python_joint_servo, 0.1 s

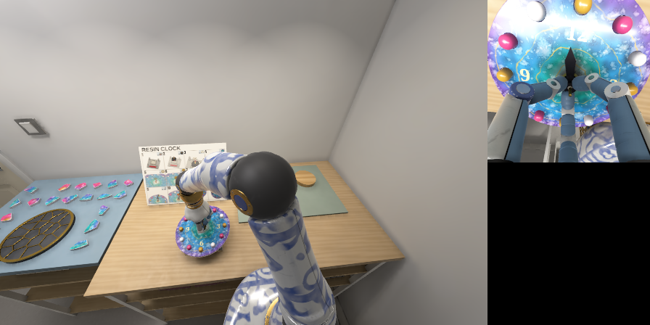R joints -38 22 3 110 -2 48 154, 386 276 91, 1 0 -100, -39 -92 -1, 7, tips 0 -10 145, 11 7 144, -11 5 144. Torso joints 529. Base. Camera 23 141 704, 77 -8 -64, -10 -99 0
arm.servo_j([-0.663, 0.379, 0.049, 1.914, -0.030, 0.838, 2.695])
arm.gripper.move(0.007)
arm.move_thumb(0.000, -0.010, 0.145)
arm.move_index(0.011, 0.007, 0.144)
arm.move_middle(-0.011, 0.005, 0.144)
torso.move(0.529)
base.move(0.000, 0.000, 0.000)

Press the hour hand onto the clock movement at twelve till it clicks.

arm.servo_j([-0.662, 0.387, 0.048, 1.915, -0.028, 0.839, 2.692])
arm.gripper.move(0.050)
arm.move_thumb(0.000, 0.027, 0.113)
arm.move_index(-0.031, -0.018, 0.097)
arm.move_middle(0.032, -0.018, 0.097)
torso.move(0.528)
